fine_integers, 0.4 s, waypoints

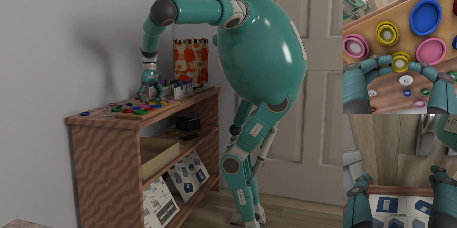R 107 -232 265, 0 1 -100, -3 100 1, 126, tips 0 -75 146, 12 74 147, -12 74 147. L 405 292 744, 0 0 -100, 49 87 0, 30, tips 0 25 129, 12 -22 131, -12 -22 131. Base. Camera -175 1651 995, 33 -92 -20, -94 -33 -3
10749,-23241,26527,452,-31386,-112,12610,0,-7491,14558,1152,7367,14672,-1151,7367,14672,40503,29168,74397,7928,30361,55,2960,0,2471,12945,1152,-2157,13080,-1152,-2240,13067,0,0,0

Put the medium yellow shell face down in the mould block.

10756,-23258,26511,452,-31386,-110,12610,0,-7487,14560,1151,7360,14675,-1152,7360,14675,40600,29152,74474,7925,30362,51,3465,0,2782,12956,1152,-2458,13075,-1151,-2542,13073,-9,19,0
